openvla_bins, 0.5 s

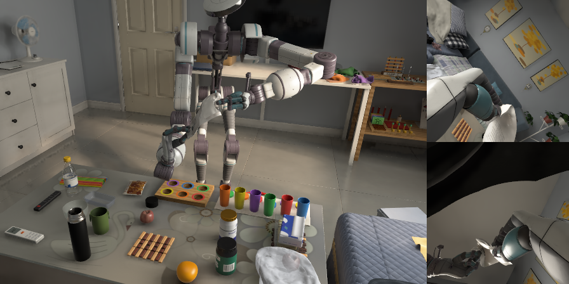R -118 -54 1479, 83 -44 -35, -56 -74 -37, 0, tips 21 46 154, 30 62 155, 6 60 153. L 28 -168 1401, -94 16 -29, -33 -39 86, 0, tips 16 -48 153, 25 -62 154, 8 -56 79. Camera 967, 3 -91 -41

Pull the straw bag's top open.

120 129 126 137 94 185 0 128 128 128 128 128 128 128 128 128 149 168 146 128 128 128 0 128 128 128 128 128 128 128 128 128
